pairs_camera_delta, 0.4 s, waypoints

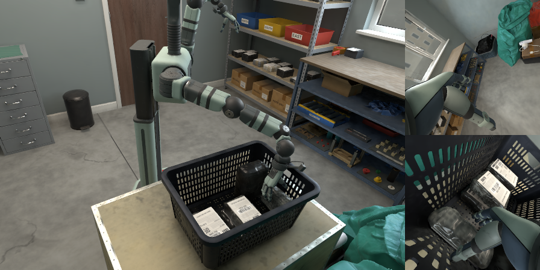R 314 244 1135, 35 78 52, -83 51 -21, 81, tips 13 -7 104, 18 86 105, 4 86 105, -10 86 102. L 166 -639 1670, -4 84 54, -100 -8 4, 81, tips 13 10 103, 18 -89 104, 3 -89 105, -11 -90 102. Base. Camera 927, 4 -84 -55

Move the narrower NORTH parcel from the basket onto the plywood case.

R: position x=-2 y=+24 z=+16 rotation rx=+0.0 ry=+0.0 rz=-0.1 thumb thumb_x=+0 thumb_y=+0 thumb_z=+0 index index_x=+0 index_y=+0 index_z=+0 middle middle_x=+0 middle_y=+0 middle_z=+0 ring ring_x=+0 ring_y=+0 ring_z=+0 | L: rotation rx=+0.1 ry=+0.0 rz=+0.0 | base forward=+0 left=+0 turn_left=+0.0
